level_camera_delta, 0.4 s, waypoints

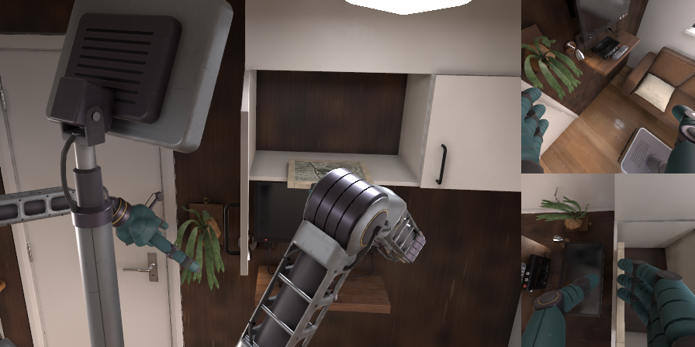R 206 573 1319, -44 9 90, -4 -100 8, 40, tips 0 -35 232, 37 33 235, 0 33 235, -37 33 234. L -263 769 1354, 60 71 37, 56 -5 -83, 202, tips 0 147 212, 37 -144 216, 0 -144 217, -37 -144 216. Camera 2128, 1 34 94, 100 -1 0

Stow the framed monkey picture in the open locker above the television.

R507498537500500500501t500500500i500500500m500500500r500501500 L500500500t500500500i500500500m500499500r500500501
